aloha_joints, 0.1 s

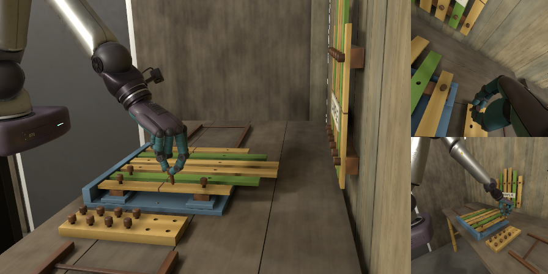R joints 20 33 0 104 7 6 -9, 580 -163 116, 0 0 -100, 95 -30 0, 8, tips 15 34 124, 23 56 125, 6 58 125, -10 43 56, -22 42 51. Torso joints 650. Base. Camera 837 -834 362, -25 93 -26, 97 25 -5
[0.341, 0.577, 0.004, 1.810, 0.128, 0.112, -0.156, 0.08, 0.015, 0.034, 0.124, 0.023, 0.056, 0.125, 0.006, 0.058, 0.125, -0.010, 0.043, 0.056, -0.022, 0.042, 0.051, 0.650, 0.000, 0.000, 0.000]

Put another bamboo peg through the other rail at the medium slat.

[0.226, 0.587, 0.009, 1.789, 0.114, 0.123, -0.147, 0.00, 0.016, 0.045, 0.121, 0.023, 0.050, 0.123, 0.006, 0.053, 0.123, -0.010, 0.043, 0.056, -0.021, 0.041, 0.052, 0.650, 0.000, 0.000, 0.000]
